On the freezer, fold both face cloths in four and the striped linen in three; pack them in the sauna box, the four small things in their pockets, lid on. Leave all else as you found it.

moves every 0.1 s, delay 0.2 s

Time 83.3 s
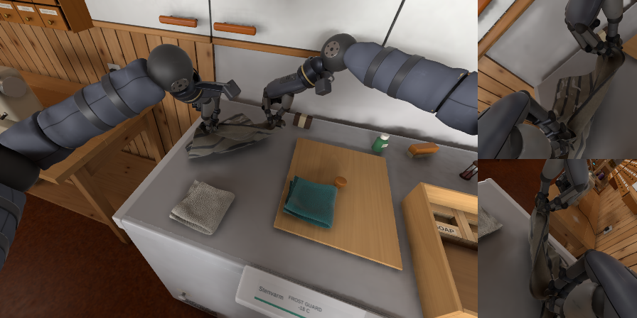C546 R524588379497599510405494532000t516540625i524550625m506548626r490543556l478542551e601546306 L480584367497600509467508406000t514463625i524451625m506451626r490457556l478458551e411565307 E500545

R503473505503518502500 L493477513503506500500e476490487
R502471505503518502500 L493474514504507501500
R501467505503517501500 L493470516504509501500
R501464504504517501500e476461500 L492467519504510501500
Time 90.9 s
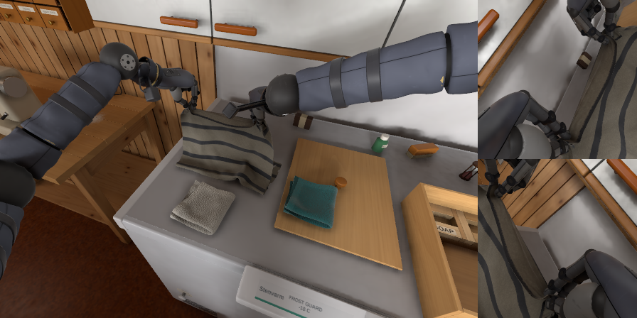C546 R513589377509595530474473593000t516541625i525551625m506548626r490543556l478542551e588519304 L463587393510595531418525448000t514462625i524451625m506451626r490457556l478458551e408572304 E500545

R511532531498500500500e475533519 L509532531498499501500
R510531527498500500500e476533517 L508531528498500501500
R505528509498500500500 L503527509498500501500
R500521489498500500500 L497521488498499501500
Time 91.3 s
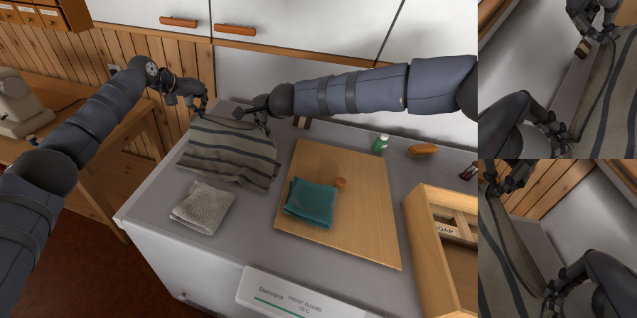C546 R518604393508596526475477594000t516541624i525551625m506548626r490543556l478542551e586532309 L468602408508596527418522447000t514462625i524451625m506451626r490457556l478458551e422572310 E500545

R494516473497500501500 L491517472497499502500
R492516467496501501500 L489517465496500502500
R494521469493501501500e483501505 L490522466493500502500
R497525474491500502500e479502507 L493527471491500503500
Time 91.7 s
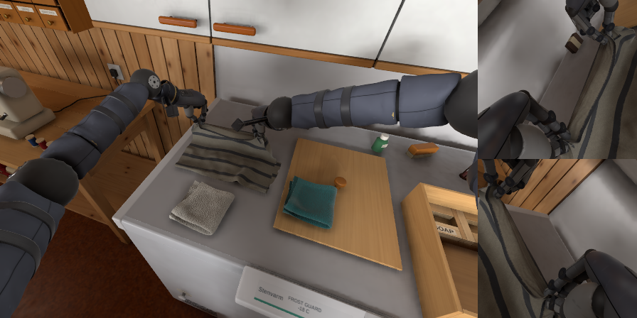C546 R516611387506597523475480595000t516541624i525551625m506548626r490543556l478542551e586538311 L466610402507597523418518447000t514462625i524451625m506451626r490457556l478458551e421577309 E500545

R498526477491500502500 L494528474490500503500
R498525478490500502500 L494527474490500503500
R498524481489500502500 L495525478489500503500e483505488
R498523484489500502500 L495524483489500504500
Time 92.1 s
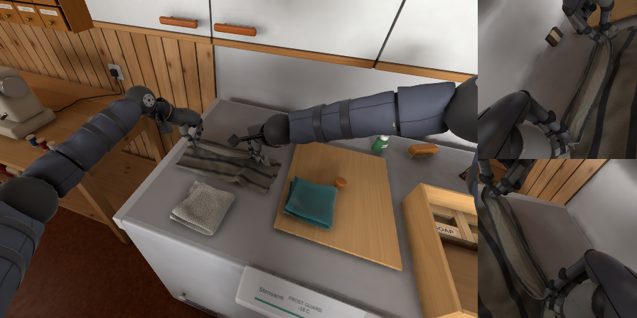C546 R513621375503599511475490596000t516541624i525551625m506548626r490543556l478542551e587539310 L462620389504599512417510445000t514462625i524451625m506451626r490457556l478458551e412582302 E500545

R499522489490500502500 L497522489489500504500
R501520493491500502500 L499519492490500503500
R503513496494500501500 L500512495
hold
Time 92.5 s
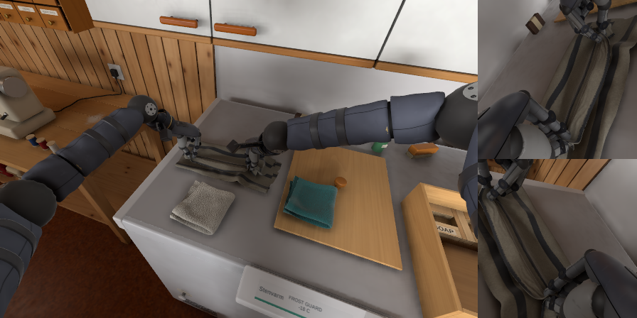C546 R511629369499600497476503597000t516541624i525551626m506549626r490543556l478542551e587543312 L460629382499600497417498445000t514461625i524451625m506451626r490457556l478458551e411583302 E500545

R502503499
hold
hold
R503504496 L501504498
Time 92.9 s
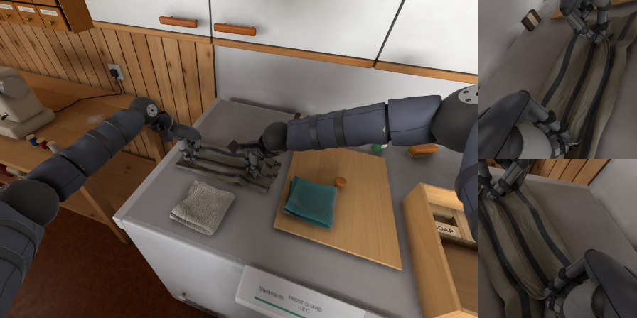C546 R511630369498600494475505597000t516541624i525551626m506549626r490543556l478542551e587545312 L460630382499600494417496445000t514461625i524451625m506451626r490457556l478458551e412584302 E500545

R503503491 L501503495
R502502489e481495505 L501503494
R502502488 L500503494499499501500
R502503489 L501503494
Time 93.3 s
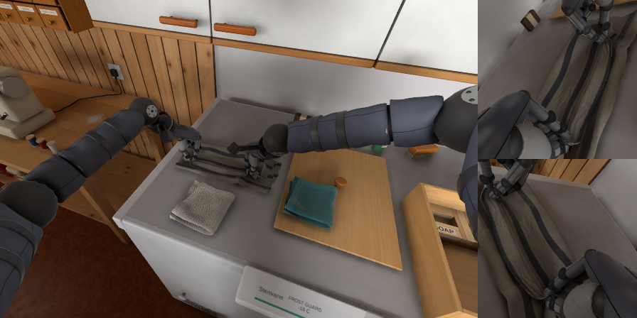C546 R510630366498600494475505597000t516541624i525551626m506549626r490543556l478542551e588545311 L460630381499600494417496445000t514461625i524451625m506451626r490457556l478458551e411584302 E500545

R502503491 L501503495499500501500
hold
R503503498 L500503498
hold
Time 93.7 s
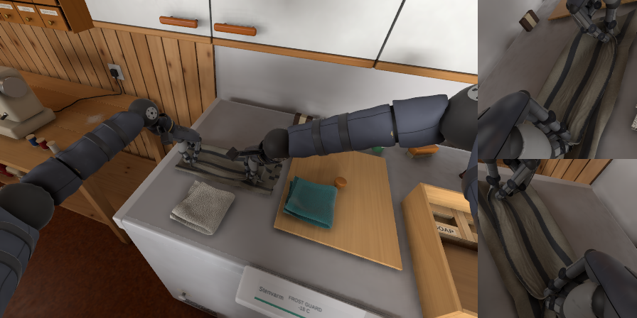C546 R510630362498600494475505597000t516541624i525551626m506549626r490543556l478542551e589544311 L461630379499600494417496445000t514461625i524451625m506451626r490457556l478458551e410584301 E500545

hold
Rt505543473i492478489m497478485 Lt507455473m497523484
Rt503531483i495488493m499488490r500499502l500499501 Lt505468483i496512494m498513490r500501502l500501501
Rt500503496i499506499m500508497r500499503l501499503 Lt502494496i500492500m500493497r500501504l500501503
Rt499482500i500518500m501519499r500498508l501497506 Lt501515500i501479501m500479499r500503507l501503506
Rt499476501i500519500m501522500r500499505l501498507 Lt500520501i499479500m499478500r500502507l501502507
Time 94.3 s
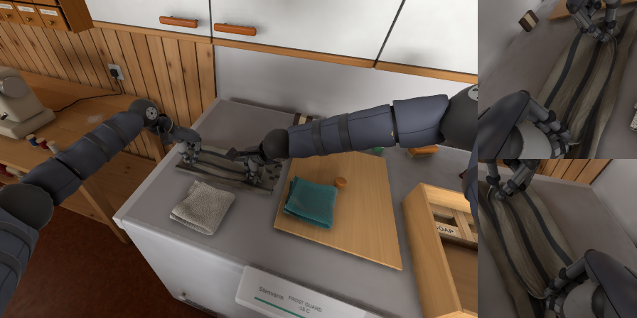C546 R510630362498600494475505597000t516542624i524552626m506549626r490543556l478542551e589544311 L461630379499600494417496445000t514461625i525450625m507450626r490457556l478459551e410584301 E500545

Rt499478502i499516500m501517501 Lt500521501i498484499r500501505
Rt500491501i499506500m500507501r500500502l500500502 Lt500508500i499494499m500495500l500500502
Rt500499500m500501500l500500501 Li500499500r500500502l500500501
R501500500i500499500m500499500r500500502 L502500499r500500501
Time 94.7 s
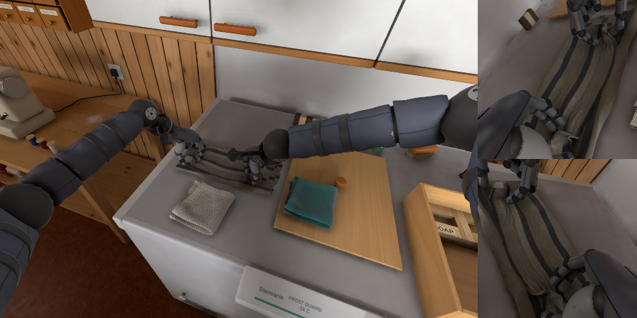C546 R511631362498600493475506597038t515521624i523573625m507573625r490541563l479539559e589544311 L460631379498600494417495444037t515479624i524427625m506427625r490460565l479461559e409584301 E500545

R502492500500501500500 L502492499i500501500
R503484499500502500500r500499501 L501483500500498500500
R507482496501506499500r500499501 L501481499501492500500
R510483494503510499500e481483503 L501483498503487500500
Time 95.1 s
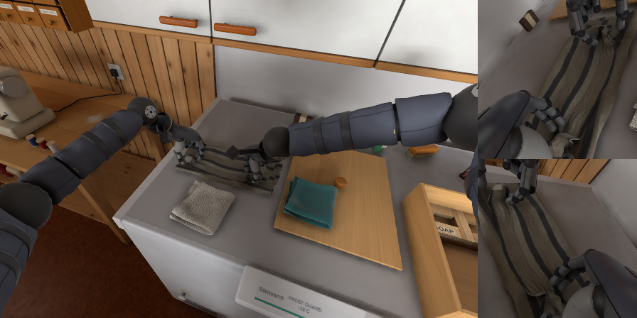C546 R510628361498600493476506597037t515521624i523573625m506573625r490541565l479539559e589543311 L460628378498600494417495444037t515479624i524428625m506427625r490460566l479461560e409584301 E500545

R511485493504511499500 L500485498504485500500
R511488493503511499500 L499488498503486499500
R509492495502509499500 L500492499502489499500
R507495497501506499500 L501495500501492500500
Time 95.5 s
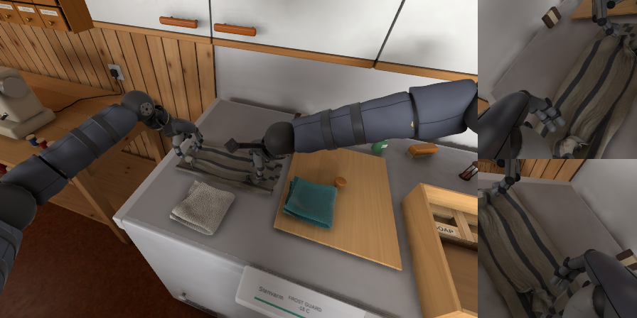C546 R514620359499600498490502600037t515521624i523573625m507573625r490540566l479539559e591537309 L460620378499600498429498429037t515479624i524428625m506427625r490460566l479461560e405581299 E500545

R505499499
L502501500500499500500
R502501501
hold
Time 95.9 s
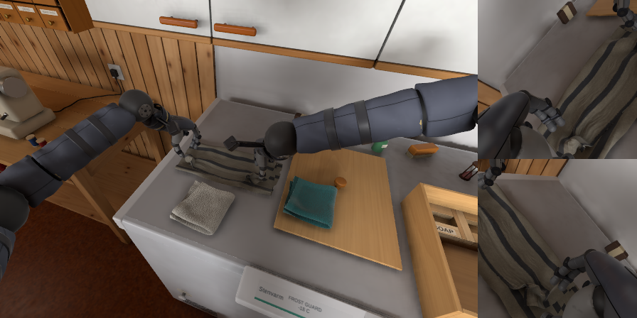C546 R516618357500600499498501600037t515521624i523573625m507573625r490540566l479539559e592535308 L459618378500600500437500422037t515479624i524428625m506427625r490460566l479461560e402581297 E500545

hold
hold
hold
R503501502 L502502499
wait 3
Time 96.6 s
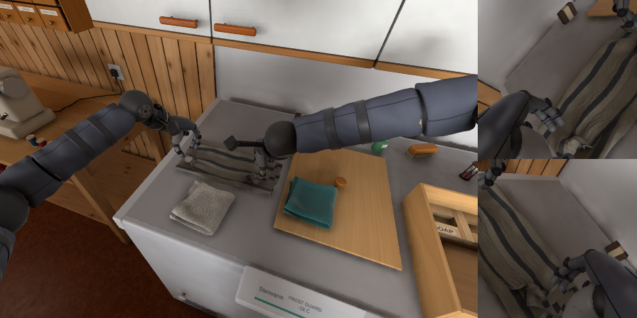C546 R516618358500600499498501600037t515521624i523573625m507573625r490540566l479539559e592535308 L459618378500600500437500422037t515479624i524428625m506427625r490460566l479461560e402581297 E500545

R495511497503501500500t500491500i500509500m500509500 L504511494502500499500t500509500i500491500m500491500
R489522495505501500500 L506522489504500498500
R486528494506500500500 L506528487504500497500i500493500
R487529495506500500500t500497500e460517515 L505528488503500496500e480512476
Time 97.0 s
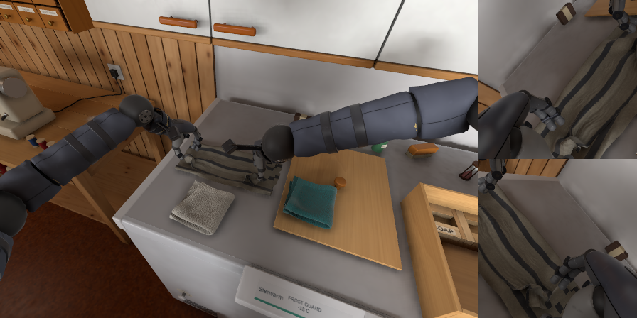C546 R514621357500600502499498600046t515517624i523578625m507578625r490540566l479539559e591536309 L460621376501600502437503422046t515484624i524423625m507422625r490460566l479461560e401582296 E500545

R493525497e464513512 L505524493502500498500
R499517500 L503518497
R503510500 L503511499
R503504500
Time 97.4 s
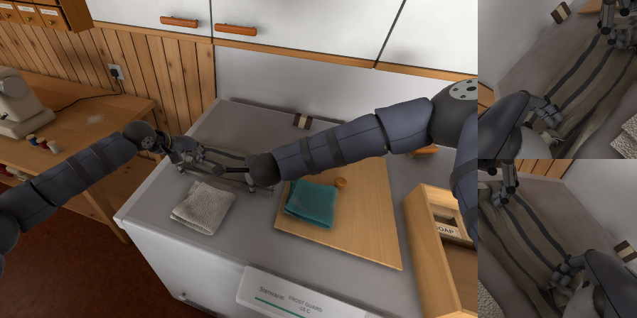C546 R509632355500600508499492600055t515512624i523582625m507582625r490540566l479539559e584543312 L462632372505600507437509423055t515488624i524419625m507418625r490460566l479461560e399588291 E500545

hold
L502505500
Rt499503500i500498500m500498500 Lt501496500i500503500m500502500
Rt500505500i500495500m500495500 Lt500494500i500505500m500505500
